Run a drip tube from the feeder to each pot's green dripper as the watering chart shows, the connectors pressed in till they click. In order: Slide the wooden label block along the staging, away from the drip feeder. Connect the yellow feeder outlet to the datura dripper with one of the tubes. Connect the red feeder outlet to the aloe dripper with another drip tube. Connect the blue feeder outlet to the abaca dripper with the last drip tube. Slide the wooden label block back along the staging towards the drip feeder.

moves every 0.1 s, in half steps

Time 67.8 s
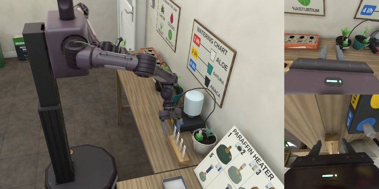C535 R549739502513585449597500526070e507630494 L498697641590539517519500402027e398635685

R502526482
R501512490
hold
hold
R498500499500500500460
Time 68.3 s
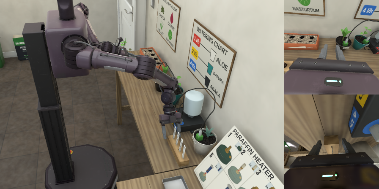C535 R549742500514585449597500526070e506633493 L498697641590539517519500402027e398635685

R498500499500500500460
R498498499500500500460
hold
hold
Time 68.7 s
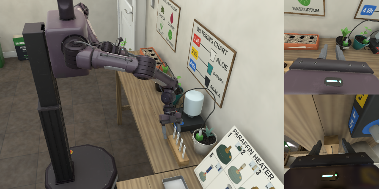C535 R549742500513585449597500526061e507633494 L498697641590539517519500402027e398635685

R499500497500500500460
R499500497500500500460
R499500497500500500490
R499500497500500500490
R499500497500500500490
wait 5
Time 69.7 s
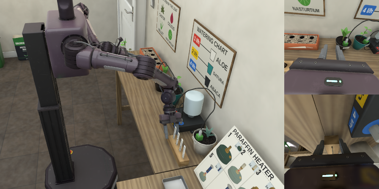C535 R549742500514585449597500526050e507633494 L498697641590539517519500402027e398635685

R493500513
R488500528
R482500545
R480500557
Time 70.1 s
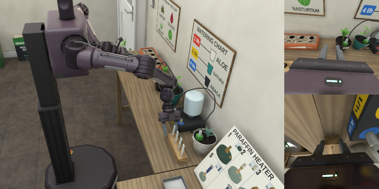C535 R547742505513585449597500526050e507633497 L498697640590539517519500402027e398635685

R478500569
R476500574
R474500578
R474500578
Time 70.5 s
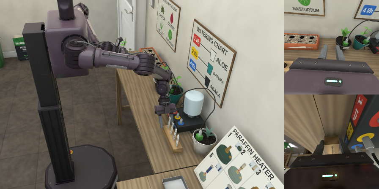C535 R543742522513585449597500526050e506636508 L498697641590539517519500402027e398635685

R477500577
R477500577
R477500577
R477500577
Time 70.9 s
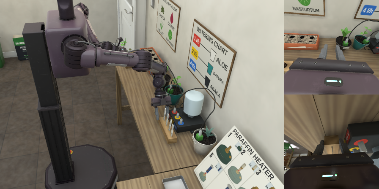C535 R538742539513585449597500526050e503639522 L498697641590539517519500402027e398635685

R478500569
R481500559
R484500545e472508554
R489500532e475504540
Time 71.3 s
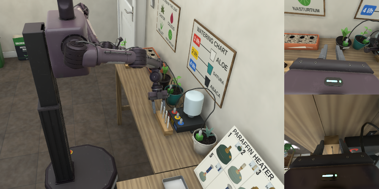C535 R534742553513585449597500525050e498642535 L498697641590539517519500402027e398635685

R494500517e484504528
Re492504512
hold
hold
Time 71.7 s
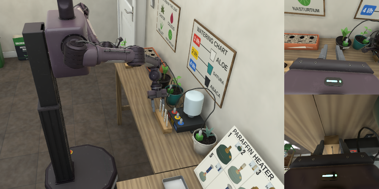C535 R534742555513585449597500526050e496642538 L498697641590539517519500402027e398635685

R500500494501498498514
R499498496
R495478507e499482515
R489452519e498454523
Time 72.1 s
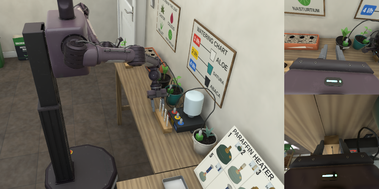C535 R533741556514585449596500527054e497640538 L498698641590539517519500402027e398635685

R472430518e506434513
R456424505e511424498
R444428484e512422483 Le506496502
R436436471e509420480 Le500504500
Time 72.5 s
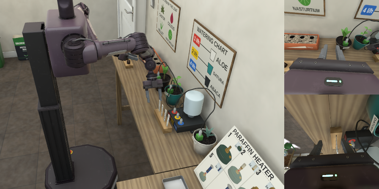C535 R525726559515585449596499527064e499623537 L498697641590539517519500402027e399634685

R434440466e500416483
R435440468e488410492
R440448472e482422498
R453458477e480438502
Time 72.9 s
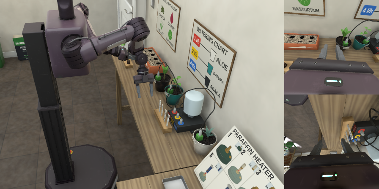C535 R511713552515585449596499527064e498603534 L498697641590539517519500402027e398635685

R474476484e486466504
R490492492
hold
hold
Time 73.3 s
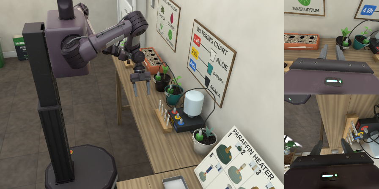C535 R508710550515585449596499527064e496599533 L498697641590539517519500402027e398635685

hold
hold
hold
hold
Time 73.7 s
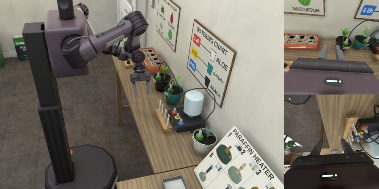C535 R508710550514585449596500527064e496599533 L498697641590539517519500402027e398635685

hold
hold
hold
R499498497
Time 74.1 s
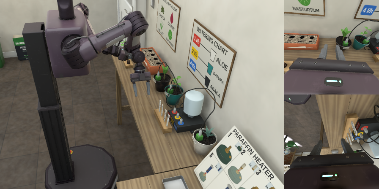C535 R508710550514585449596500527064e496599533 L498697641590539517519500402027e398635685

hold
hold
hold
hold
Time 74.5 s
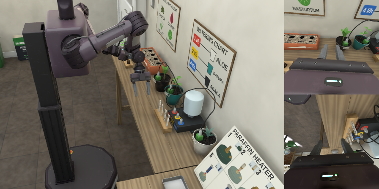C535 R508710550514585449596500527064e496599533 L498697641590539517519500402027e398635685

done
